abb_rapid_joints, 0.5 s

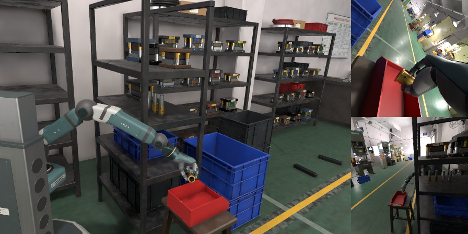R joints 84 44 73 13 -14, 150 -743 691, -12 -24 -96, 30 -93 20, 13, tips 15 31 124, 16 73 125, 6 45 63. Torso joints 300. Camera -918 -824 1307, 95 15 -28, 17 -98 5
MoveAbsJ [83.6,43.9,73.4,13.4,-13.8], vmax, fine, tool0;
g_MoveTo 12.9;
Set_thumb [15.5,30.8,123.9];
Set_index [16.1,72.8,125.3];
Set_middle [6.4,44.7,62.7];
Set_torso [299.8];

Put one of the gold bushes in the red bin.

MoveAbsJ [82.8,66.4,47.4,15.5,-1.9], vmax, fine, tool0;
g_MoveTo 0.0;
Set_thumb [17.8,54.6,115.0];
Set_index [18.6,47.6,118.1];
Set_middle [6.3,44.7,62.6];
